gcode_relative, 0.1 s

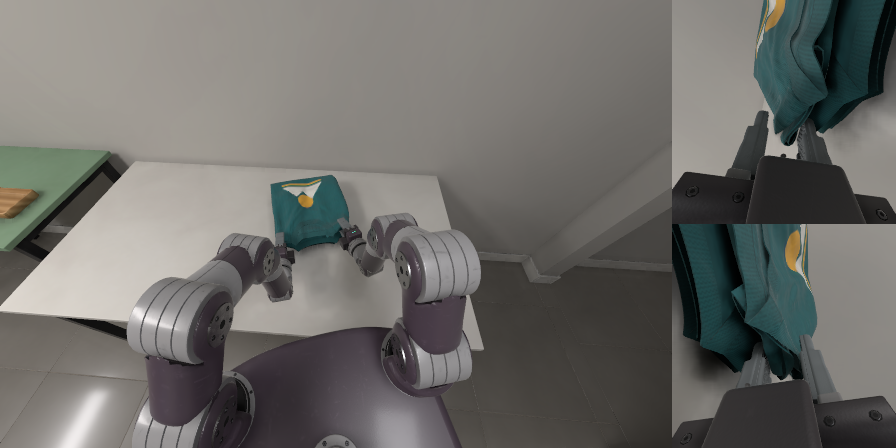R 557 -171 884, 95 17 -24, 24 3 97, 33. L 542 63 884, 97 -6 -25, -25 2 -97, 33. Base. Camera 15 -18 1615, 60 -14 -79, -23 -97 0

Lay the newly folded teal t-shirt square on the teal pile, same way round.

T1 G91 G1 X-9.8 Y-3.6 Z1.4 A-0.2 B0.2 C-0.2 S41.5
T2 G91 G1 X-10.2 Y2.8 Z1.5 A0.0 B0.2 C-0.1 S41.6
